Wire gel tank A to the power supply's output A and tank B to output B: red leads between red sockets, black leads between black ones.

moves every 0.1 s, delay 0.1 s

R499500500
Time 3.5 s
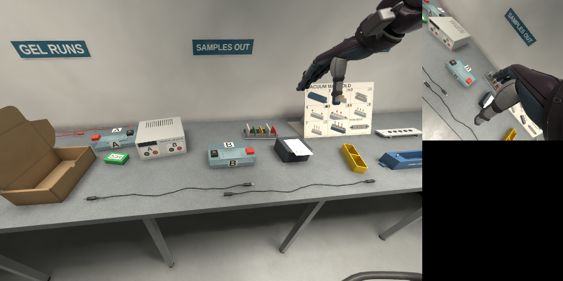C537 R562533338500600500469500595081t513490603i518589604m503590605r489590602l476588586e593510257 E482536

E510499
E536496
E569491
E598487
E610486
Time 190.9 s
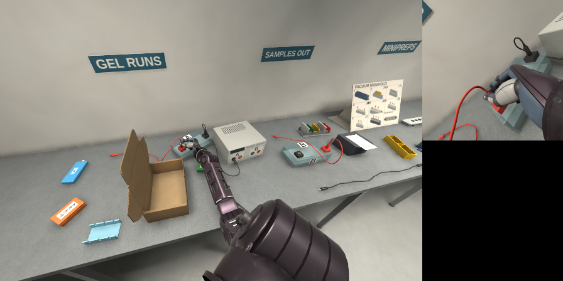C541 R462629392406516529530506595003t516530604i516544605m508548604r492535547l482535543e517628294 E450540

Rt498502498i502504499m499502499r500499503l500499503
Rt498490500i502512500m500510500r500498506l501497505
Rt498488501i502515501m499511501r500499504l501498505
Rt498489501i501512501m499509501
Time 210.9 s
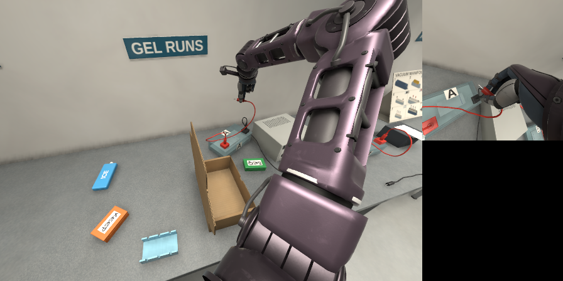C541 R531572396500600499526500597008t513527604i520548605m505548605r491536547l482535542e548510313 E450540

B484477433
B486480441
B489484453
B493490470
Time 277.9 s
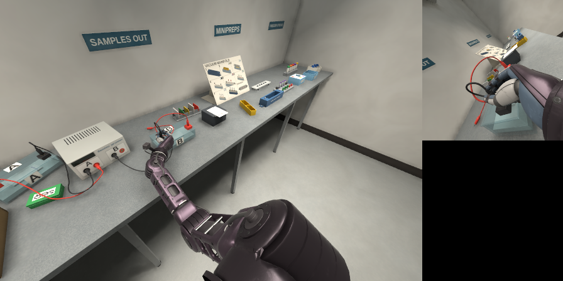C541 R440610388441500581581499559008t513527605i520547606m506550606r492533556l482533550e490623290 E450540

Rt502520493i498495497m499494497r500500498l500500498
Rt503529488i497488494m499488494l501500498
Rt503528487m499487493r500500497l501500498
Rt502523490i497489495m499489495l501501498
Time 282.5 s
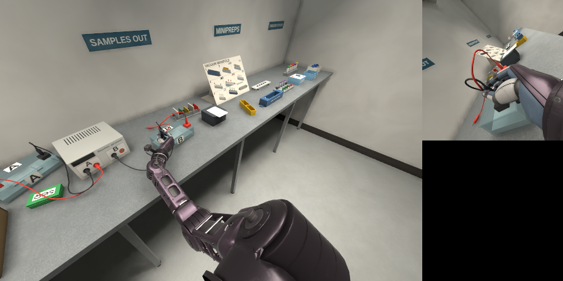C541 R441612389441499581581499559002t521534604i524546605m503550606r492535547l482535543e490623290 E450540

hold
hold
hold
Rm501485492r499501500
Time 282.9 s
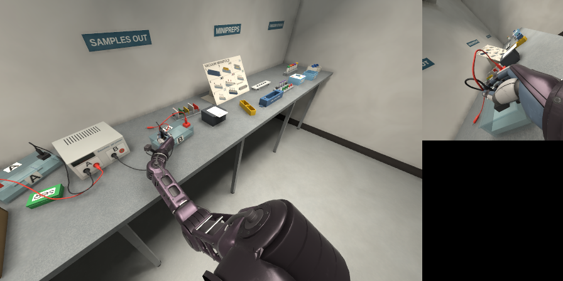C541 R441612389441499581581499558002t521534604i524546606m503550606r492535547l482535543e490623290 E450540

hold
hold
hold
hold
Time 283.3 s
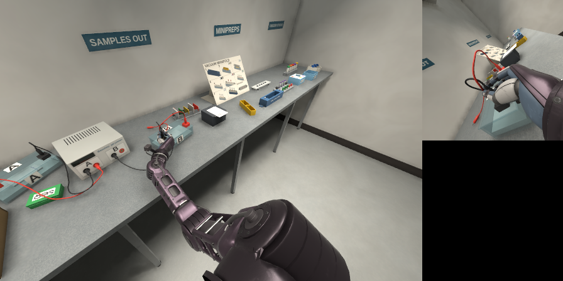C541 R441612389442499581581499558001t521534604i524546606m502550606r491536547l482535543e490623290 E450540

hold
hold
hold
hold
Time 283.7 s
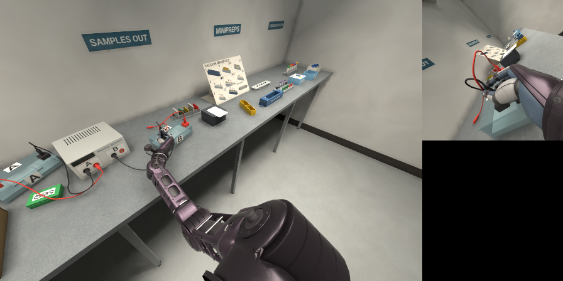C541 R441612389442499581581499558001t521534604i524546606m502550606r491536547l482535543e490623290 E450540

hold
hold
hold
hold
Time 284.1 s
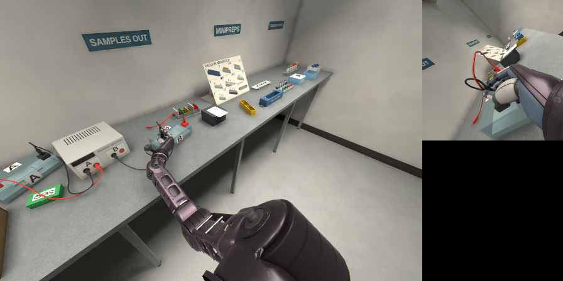C541 R441612389441499581581499558002t521534604i524546606m502550606r491536547l482535543e490623290 E450540

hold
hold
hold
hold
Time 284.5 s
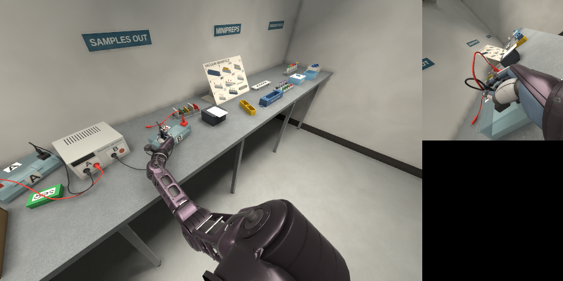C541 R441612389441499581581499559001t521534604i524546606m502550606r491536547l482535543e490623290 E450540

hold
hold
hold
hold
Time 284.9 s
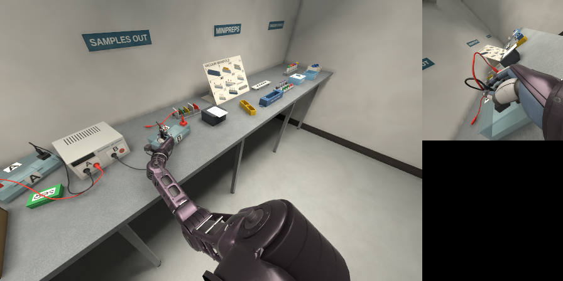C541 R441612389441499581581499559001t521534604i524546606m502550606r491536547l482535543e490623290 E450540

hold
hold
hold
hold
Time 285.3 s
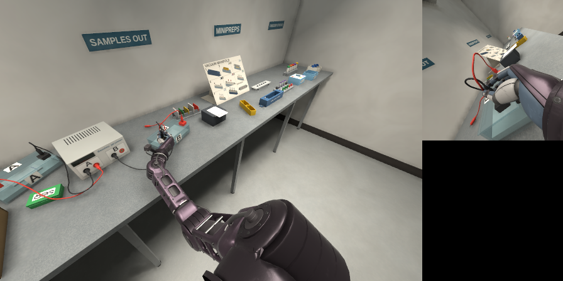C541 R441612389441499581581499559001t521534604i524546606m502550606r491536547l482535543e490623290 E450540

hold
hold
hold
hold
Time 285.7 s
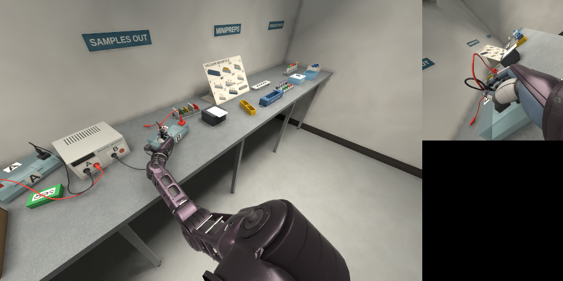C541 R441612389441499581581499559001t521534604i524546606m502550606r491536547l482535543e490623290 E450540

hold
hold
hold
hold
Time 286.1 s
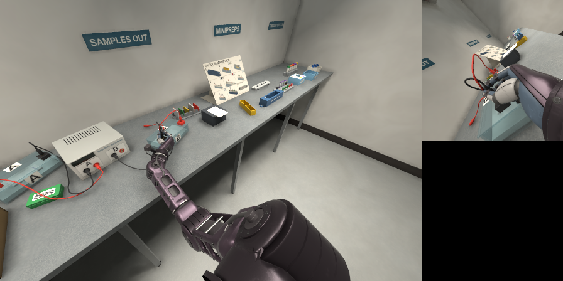C541 R441612389441499581581499559001t521534604i524546606m502550606r491536547l482535543e490623290 E450540

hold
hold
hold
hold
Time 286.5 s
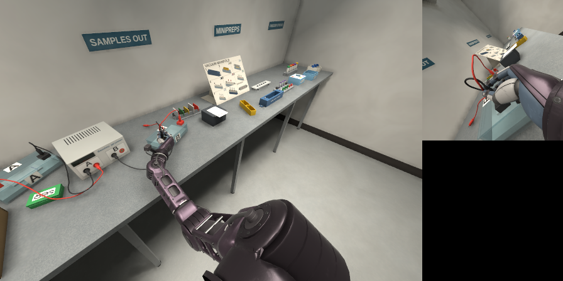C541 R440612389441499581581499559001t521534604i524546606m502550606r491536547l482535543e490623290 E450540

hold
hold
R501502496t497522489
R501497497t496515493i494491496m503489494r500500501l500500501
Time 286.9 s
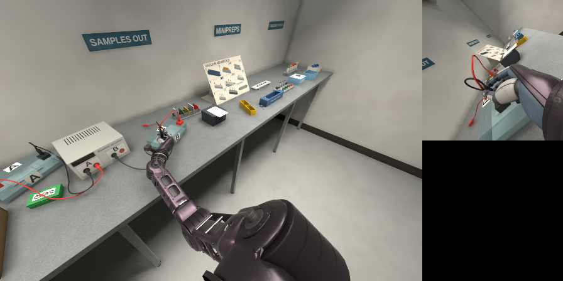C541 R440612389441499581581499559001t521534604i524546606m502550606r491536547l482535543e490623290 E450540

R501496498t493500499i496500499m503499498r500499502l500499503
Rt493490501i497509500m502506499r500498507l501498506
Rt494488501i499511500m501507499r500499504l500499504
Rt495489501i500510500m501506500l500500502
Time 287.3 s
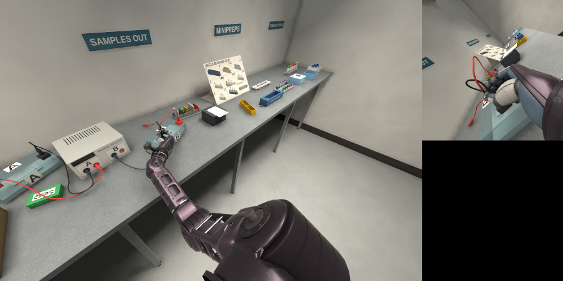C541 R441611389441501581581499559011t515528604i521551605m505553605r491534552l482533547e490623290 E450540

R500499498t498495500i499504500m500503500r500500502l500500501
Rt500499500m500501500
Rt501501500i499499500m500499500l501500501
Ri500499500r500500501l501500501
Rt500501500
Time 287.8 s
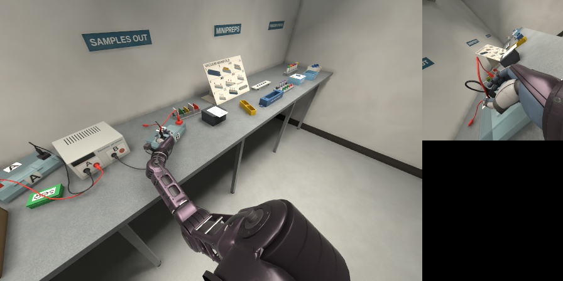C541 R441611388441501581581499559022t513522605i520556605m505556605r491534554l482533549e490623290 E450540

R501499498l500500501
R503498496r500499501
R506497495
R507496494
R506496495
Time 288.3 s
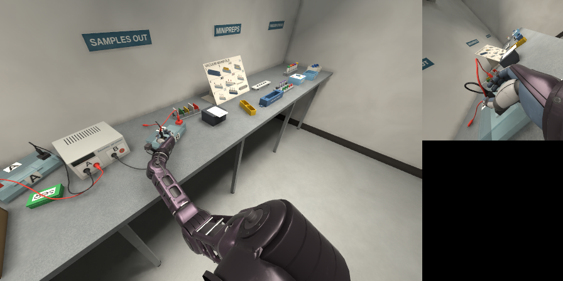C541 R442611387441501581581499559021t513522605i520556605m505556605r491534555l482533550e491624289 E450540

hold
hold
hold
Rt500503500i500499500m500499500
Rt501511497i499495499m500495498r500500498l501500499
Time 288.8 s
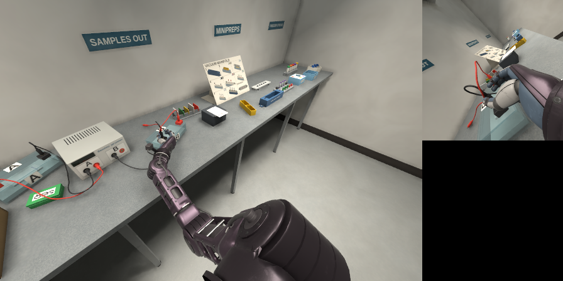C541 R443610387441501581581499559021t513522605i520556605m505556605r491534556l482533550e492625288 E450540

Rt500504499i500499500m500498500r501500500l501500500
Rt501511496i499494498m499494498r500500499l500500499
Rt500499500i500499500m499500500r500500501l500500501
Rt501508498i500495499m500496499r500501499l500500499
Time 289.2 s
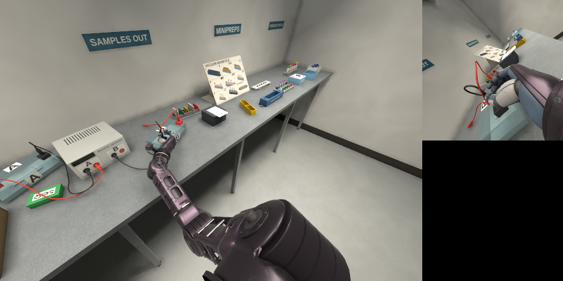C541 R443610387441501581581499559006t513532602i519551604m505551604r492534555l482533549e492625288 E450540

Rt502515494i499492498m500493497r500500497l500500498
Rt500497502i500501501m500500501r500500501l500500501
Rt498488504i501505502m500504502r500500502l500500501
Rr500500502
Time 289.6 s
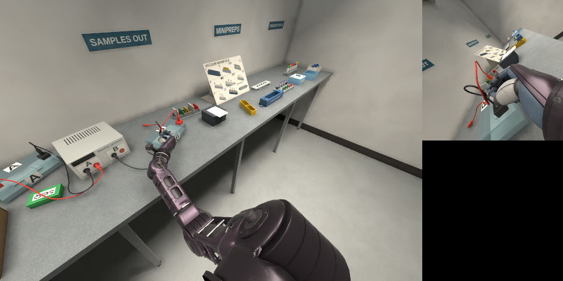C541 R443610387441501581581499559001t514536602i519549604m505549603r492534554l482533549e492625288 E450540

R499499500l500500501
R498499503
R497499505
R496500505
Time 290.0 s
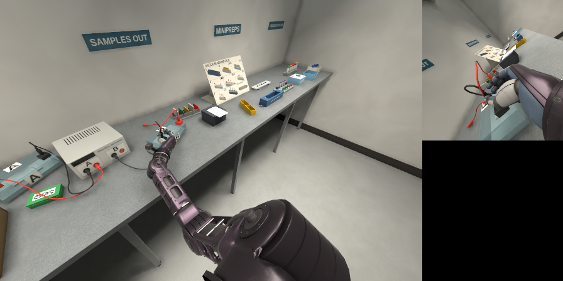C541 R443610387441501581581499559013t512526604i520553605m505552605r492534555l482533550e491624288 E450540

R497499503
R498499501
hold
hold
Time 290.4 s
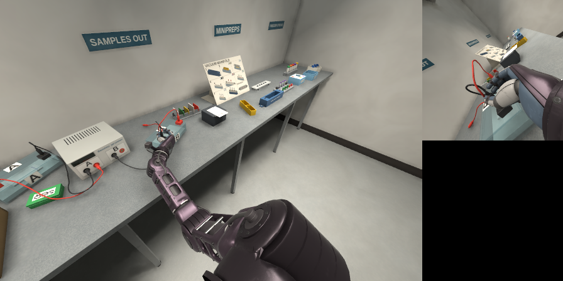C541 R442610389441500581581499559014t512526604i520553605m505552605r492534555l482533550e491623290 E450540

Rt501501500
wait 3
R499500500t500506500i500495500m500496501
Rt500505500
Rt499500500i500494500m500495500
Ri500494500m500499500
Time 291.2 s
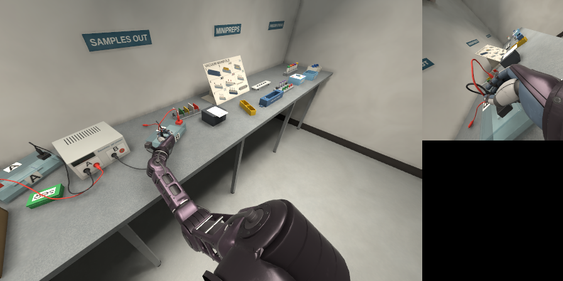C541 R442610389441501581581499559010t513528605i520550606m505550606r492534555l482533550e490623290 E450540

Ri500494500m500500499
Ri500493499
Rt500508498i499497498m500496498l501500499
Rt501516495i498494497m500492497r500500498l501500498
